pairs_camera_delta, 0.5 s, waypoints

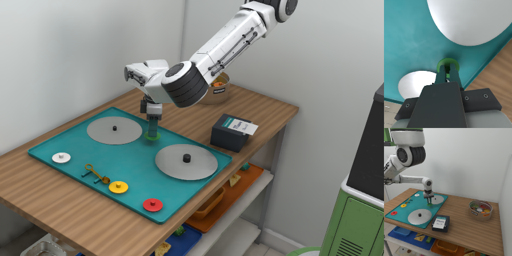R -135 13 1619, -10 86 50, -8 -51 86, 13. Base. Camera 893, 10 -86 -50

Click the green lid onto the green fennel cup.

position x=+34 y=-97 z=+65 rotation rx=-0.3 ry=+0.4 rz=+0.1 grip=-5 | base forward=+0 left=+0 turn_left=+0.0
